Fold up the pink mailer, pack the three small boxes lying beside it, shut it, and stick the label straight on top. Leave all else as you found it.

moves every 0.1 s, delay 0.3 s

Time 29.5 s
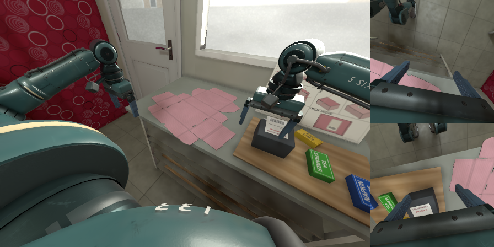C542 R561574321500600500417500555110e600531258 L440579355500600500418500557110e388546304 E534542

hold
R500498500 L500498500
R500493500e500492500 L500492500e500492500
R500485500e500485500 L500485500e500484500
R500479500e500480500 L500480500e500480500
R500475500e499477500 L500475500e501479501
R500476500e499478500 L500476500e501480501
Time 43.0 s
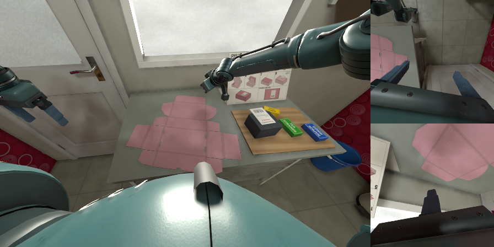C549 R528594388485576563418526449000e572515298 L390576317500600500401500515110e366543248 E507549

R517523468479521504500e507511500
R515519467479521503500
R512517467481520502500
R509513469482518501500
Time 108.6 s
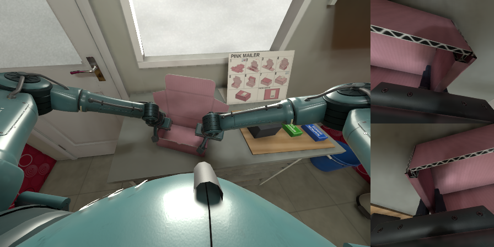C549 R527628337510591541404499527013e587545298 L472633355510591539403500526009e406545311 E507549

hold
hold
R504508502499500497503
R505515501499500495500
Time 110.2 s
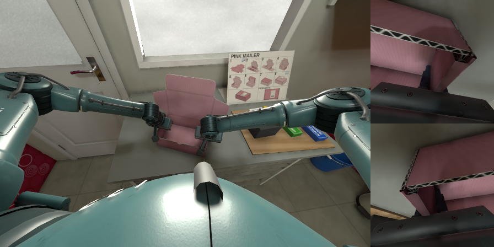C549 R528633336514592538403504526022e585548298 L472633355511591539403500526015e407545311 E507549

R502476501 L500479502e493487497
R499460502 L501465501e492480497
R502453500501500501540e504484499 L499459499e490477494
R516462494499500501540e522474489 L495459495500503500500e486478490
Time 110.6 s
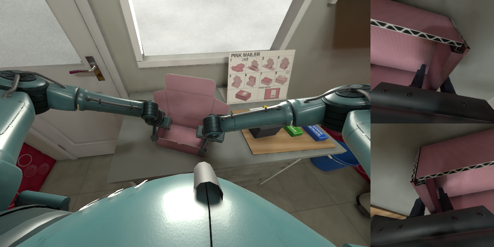C549 R529629335511591539403501526032e587546297 L472629354510591539404500527032e405544309 E507549

R532476489498499501540e533476481 L490464490500507500512e480481485
R542490486497499501534e540487474 L483476484500511500500
R547500483495499501500e541496469 L477489478500514500500
R549503483495499500500e541498465 L476494477500515500500
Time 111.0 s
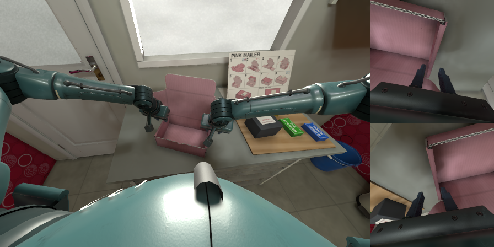C549 R533612334511591540403500526047e594536294 L471612353513591540405500530032e401535306 E507549

R549503482495499501500e539499461 L477494478500515500500
R549503483496499501500e535498459 L482495482500512500500
R549504483496499500500 L487497487499508500500
R549504483495499500500 L493499494499504500500
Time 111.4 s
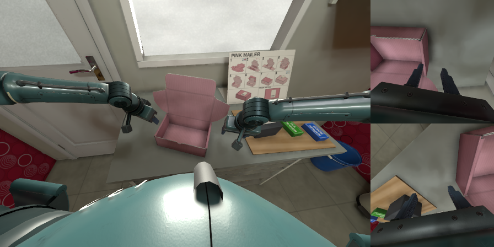C549 R554611326509594534403500524076e611532280 L461606344521591537413500549044e387532295 E507549

R549504482495499501500
R549503483495499501500
R549503483495499500500
R549503483495499500500
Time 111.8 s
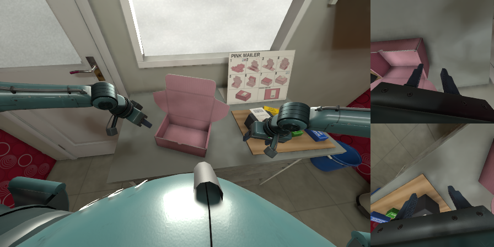C549 R576612319506596527403500522076e626533261 L456605339525591534419500558044e380532286 E507549

R550503483495499500500
R550503482496499501500
R549503482496499501500
R549503483495498500500
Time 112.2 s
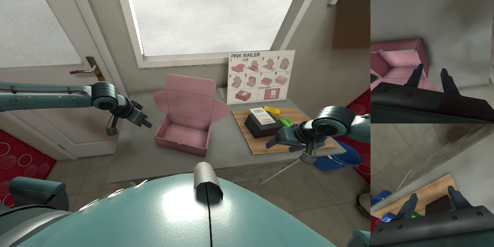C549 R597613311505598520402500521076e633536241 L456605339525591534419500558044e380532286 E507549

R549502483495498500500
R549503483495499500500
R549503482495499500500
R549502483496499501500
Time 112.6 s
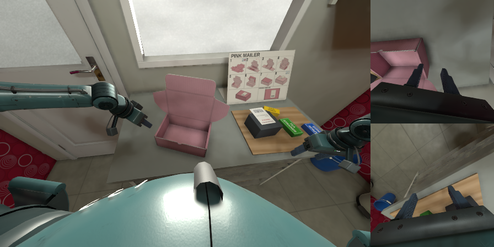C549 R619614303503599514402500518076e634539226 L456605339525591534419500558044e380532287 E507549

R549502483496499501500
R548503483495499500500
R546503483495499500500
R537501487497499500500
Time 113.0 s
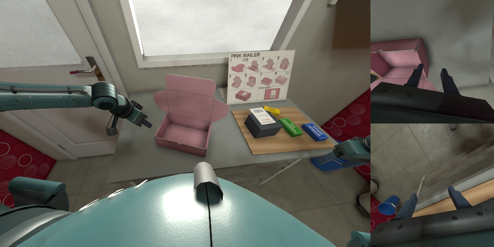C549 R641615295501600507401499517076e634541219 L456605339525591534419500558044e380532287 E507549

R527501490498499500500
R514501495
R504500499
hold
